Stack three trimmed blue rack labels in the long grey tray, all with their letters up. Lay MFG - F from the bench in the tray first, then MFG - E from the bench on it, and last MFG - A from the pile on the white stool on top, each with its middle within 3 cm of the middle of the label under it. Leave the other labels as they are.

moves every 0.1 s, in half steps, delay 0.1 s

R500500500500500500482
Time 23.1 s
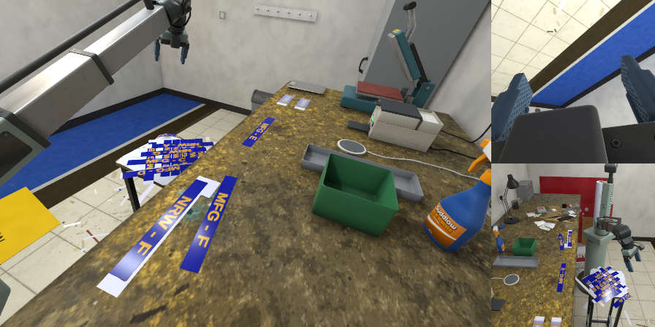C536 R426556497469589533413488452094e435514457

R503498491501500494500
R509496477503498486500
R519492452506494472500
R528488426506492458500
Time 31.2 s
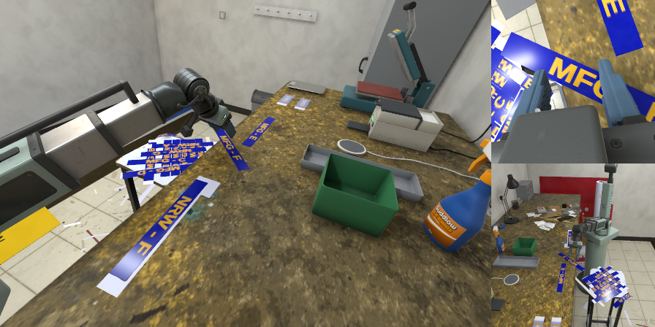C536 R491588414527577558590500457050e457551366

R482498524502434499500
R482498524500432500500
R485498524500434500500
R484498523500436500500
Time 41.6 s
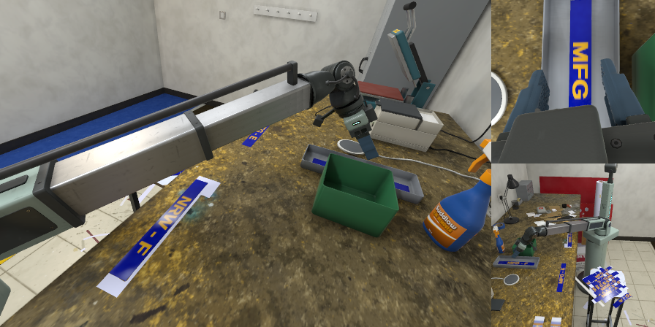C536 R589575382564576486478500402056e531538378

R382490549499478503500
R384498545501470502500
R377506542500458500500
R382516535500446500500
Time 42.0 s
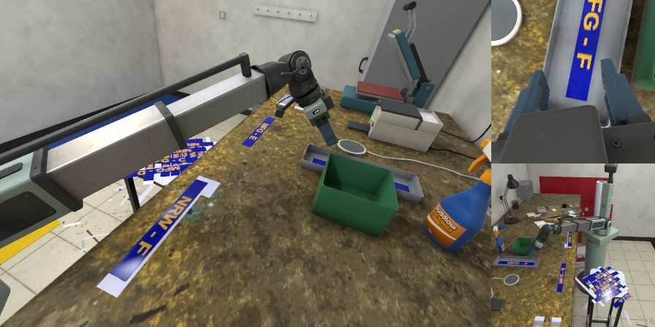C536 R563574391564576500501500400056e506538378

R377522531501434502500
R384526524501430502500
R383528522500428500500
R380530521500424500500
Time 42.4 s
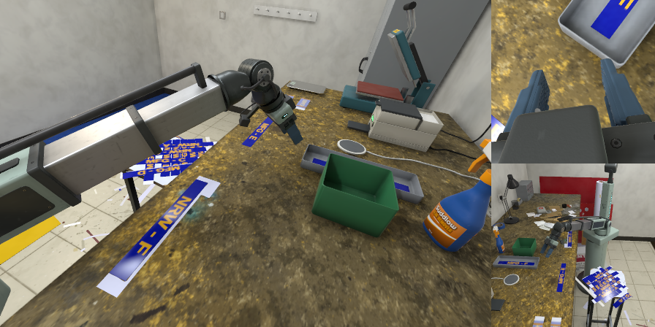C536 R537580397556577531549500413056e485543366

R382530520500426500500
R392526518501432502500
R404524515501440502500
R431518512501456502500
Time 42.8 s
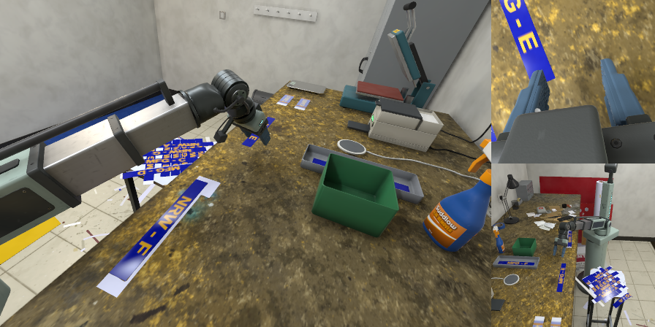C536 R514585401535577554584500446056e474549357

R453512509500470500500
R479504504500484500500
hold
hold
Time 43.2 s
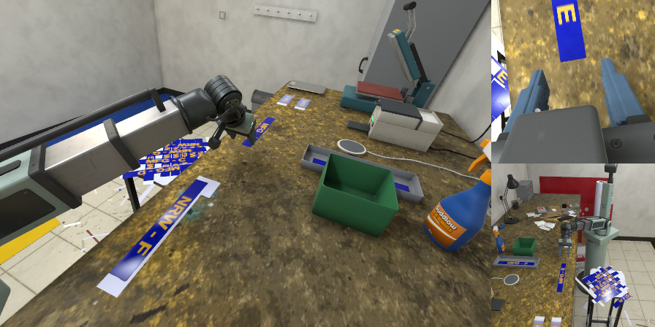C536 R507587402527577559591500459056e472551355

hold
R500502500
hold
hold
hold
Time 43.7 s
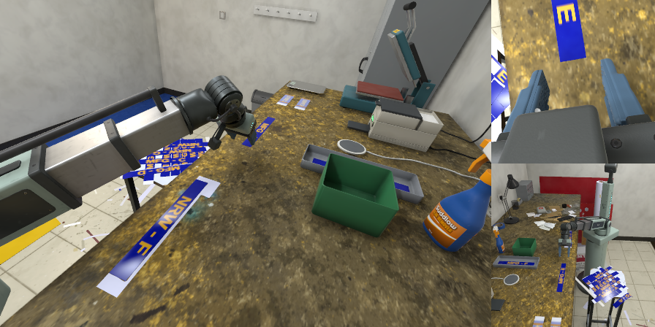C536 R507587402526577559591500459056e472551356

R505506511
R510510527
R519516543
R523520550501502502500
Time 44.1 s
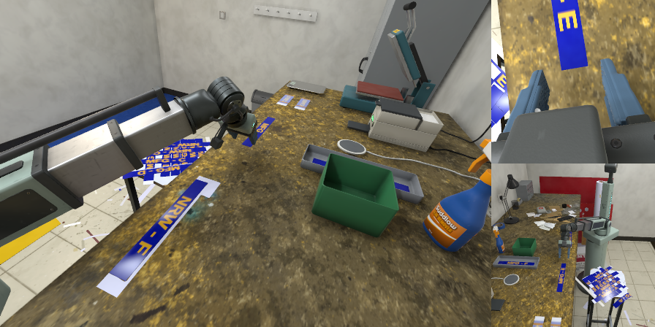C536 R509589407526577559591500459056e474552360

R520522545
R514522532
R505522516
R502522506
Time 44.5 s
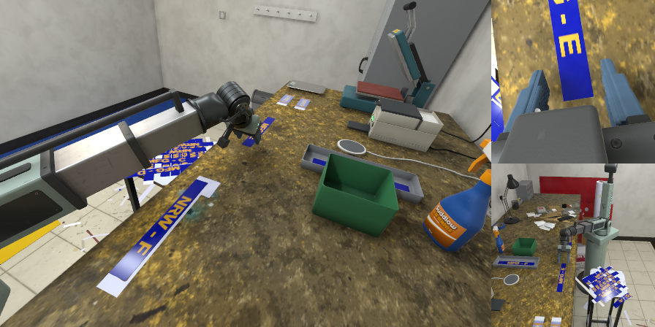C536 R513594415526577559591501458056e478556367

R500514500
hold
hold
R486504507498508501485
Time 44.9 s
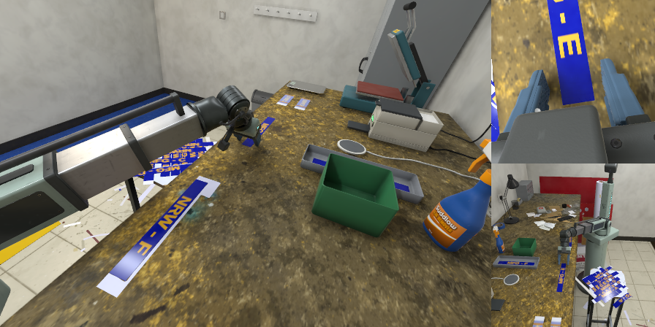C536 R513595415527576559591500458056e477558367

R468504516498516501500
R453504526501522502500
R449504531501526502500
R448504534500528500500
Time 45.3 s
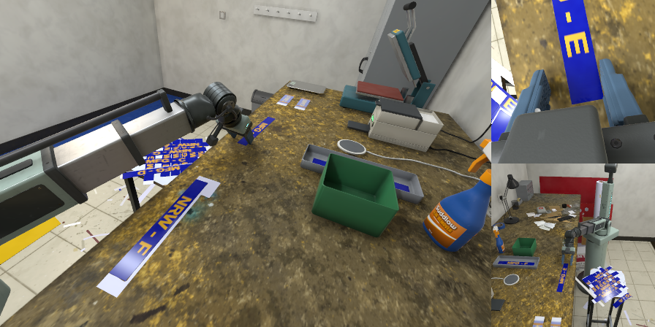C536 R505595419535576554584500445044e466558372

R449504538501528502500
R451504542499528503500
R453504545499528503500
R458504545501528502500
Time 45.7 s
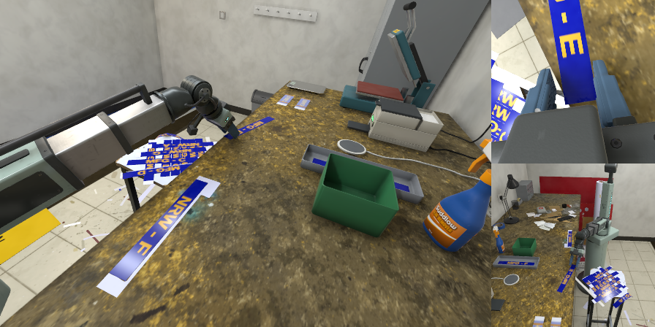C536 R494595427545577546571500429041e452558383

R461504542501528502500
R470510534500520500500
R480514525500512500489
R487512516
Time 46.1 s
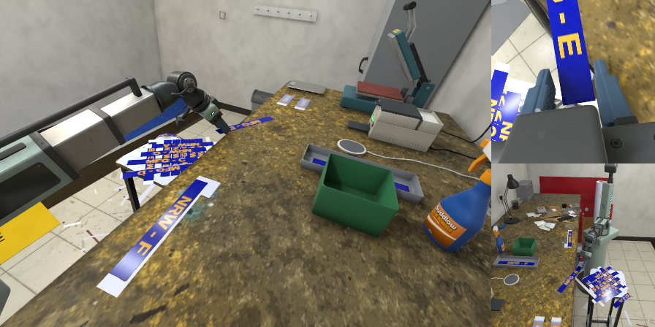C536 R489595433554576537559498419042e443558393

R490510511502502506500
R500502500
R500500500501500502500
hold
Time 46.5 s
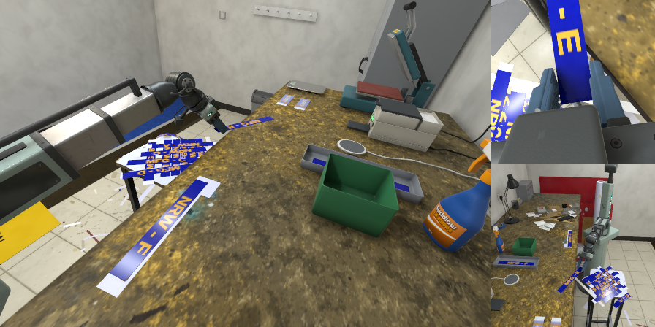C536 R488597435552577538558500419034e443559394

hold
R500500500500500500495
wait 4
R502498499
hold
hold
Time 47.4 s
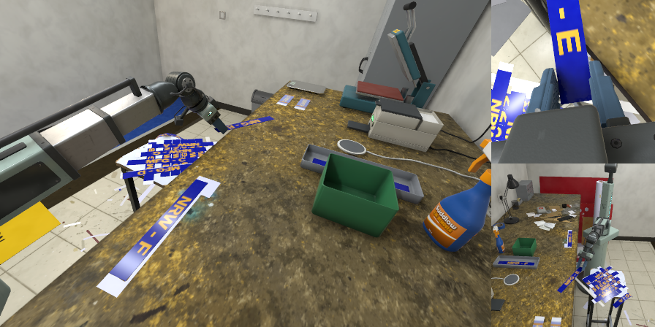C536 R488597435552577538558500419034e443559394

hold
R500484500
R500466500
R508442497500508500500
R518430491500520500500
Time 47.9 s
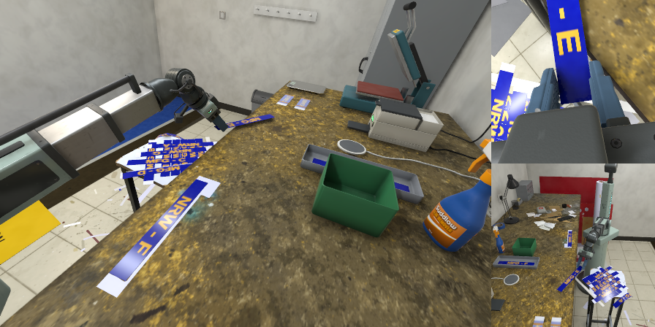C536 R488592435552577537558500419035e443553394

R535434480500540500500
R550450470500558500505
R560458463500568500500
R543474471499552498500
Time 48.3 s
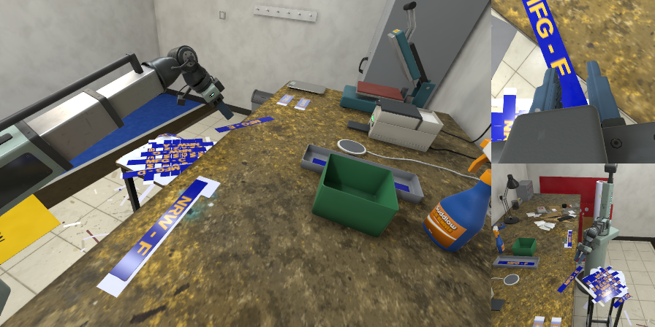C536 R496579430561577519529501404029e448542401

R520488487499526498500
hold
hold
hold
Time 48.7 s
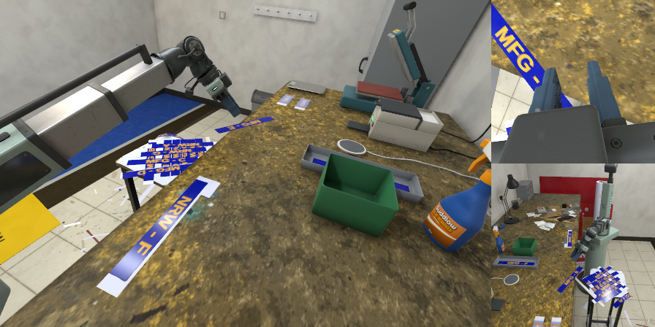C536 R500576427564577507511500401030e449541404

R491506501500492500516
R478514503500480500500
R462524504500466500500
R449532507500456500500
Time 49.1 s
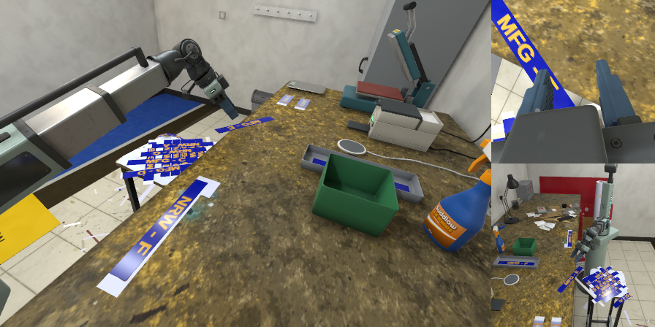C536 R496579427562577516525500403046e446543399

R442536507500450500500
R444536506500452500500
R457526504500462500500
R471518503500474500500
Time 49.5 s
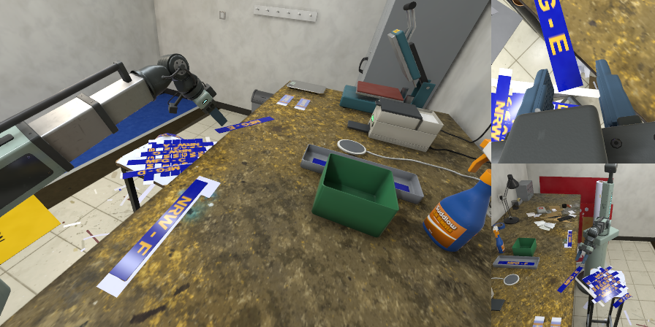C536 R484586429554577535555500417046e439550389

R487508502501488502500
R496504501501496502500
hold
hold
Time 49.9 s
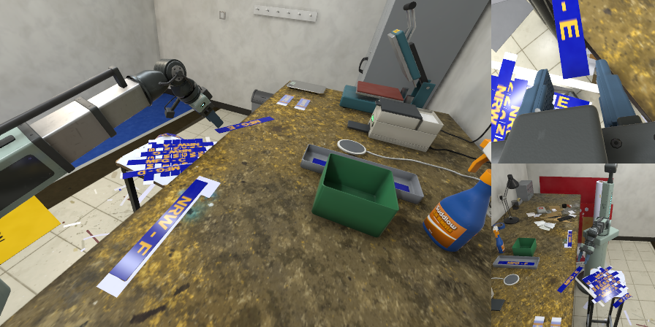C536 R483587429551577539560500420046e439551388

R511508510
R521516517
R528524520
R527526518
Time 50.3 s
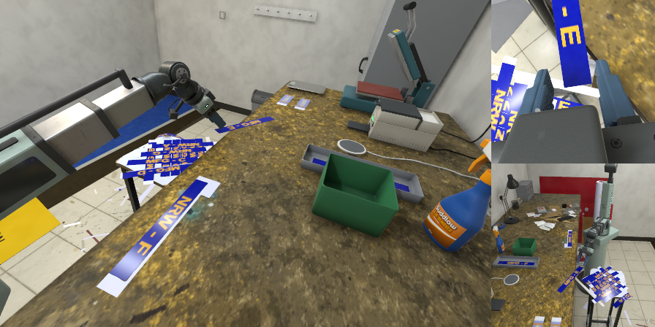C536 R486591432551577539560500420046e442554391

R516526513
R505524504
R500516500
hold
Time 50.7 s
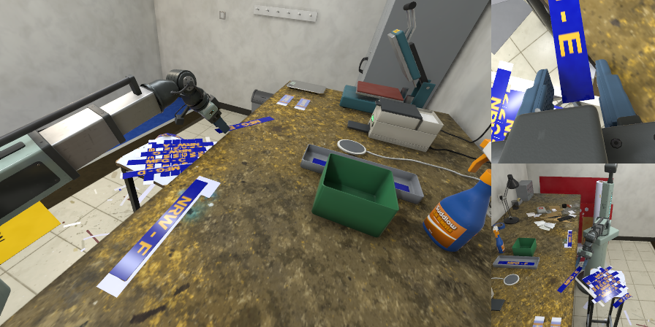C536 R488595433551577539560500420046e444558392

hold
hold
R496500505500504500494
R492500510500508500500
R492504510
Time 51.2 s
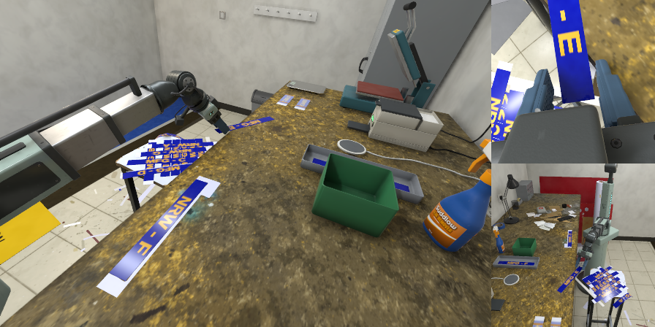C536 R488595434552577538558500419046e443558394

R496508505
R499508503500500500487
hold
hold
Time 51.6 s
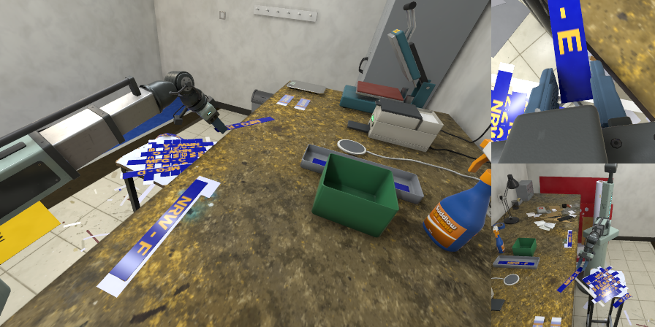C536 R487597435553577537557500418034e442559395

hold
R500502500500500500495
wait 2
R500484500
R500466500
R507442496500508500500
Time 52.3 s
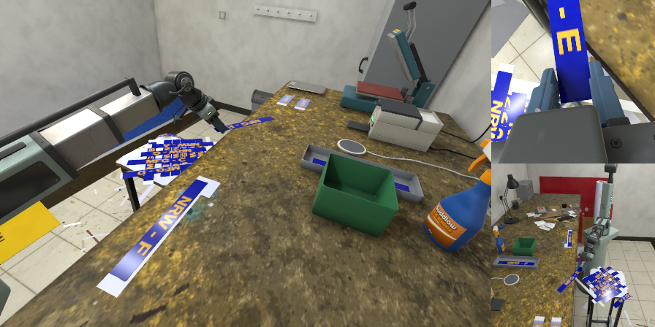C536 R487594435553577537557500418034e442556395

R518430491500520500500
R536436479500540500500
R551450469500558500500
R560458463499568498500
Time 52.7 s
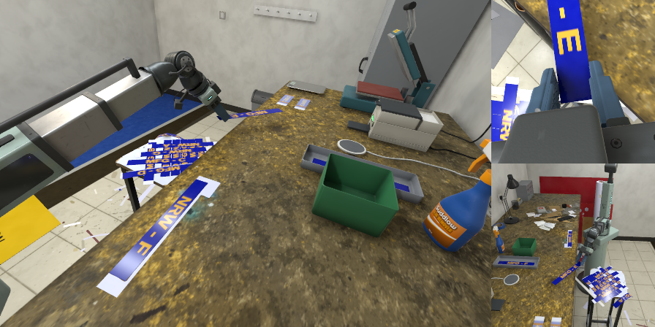C536 R492581432559577525538500408034e445544400

R565462460499570498500
R576464452499570498500
R588468445500566500500
R601476439500556500500
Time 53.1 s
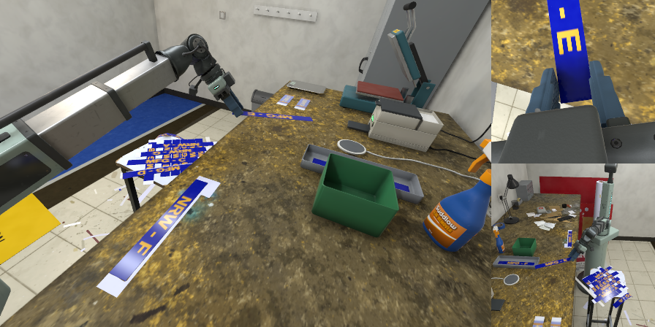C536 R507573422564577493489500401034e459537409

R607484437500540500500
R605492438499526498500
R606498440499516498500
R595502447
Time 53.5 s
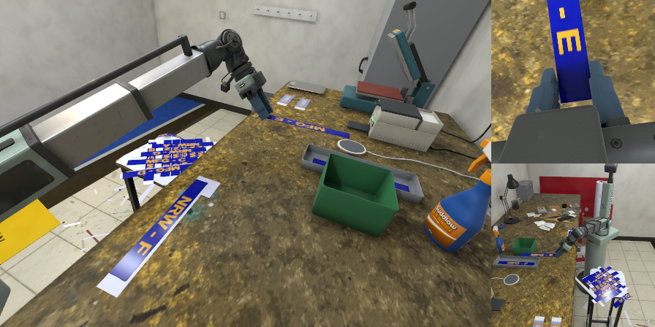C536 R530570409559577476462500408034e482535405

R586502453500502500500
R562502467
R539502479
R518500488
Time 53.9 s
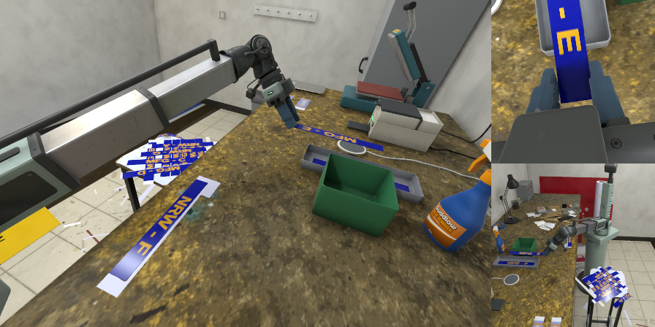C536 R546571400559577475460500408034e495535399

R505500497
hold
hold
hold
R511506495
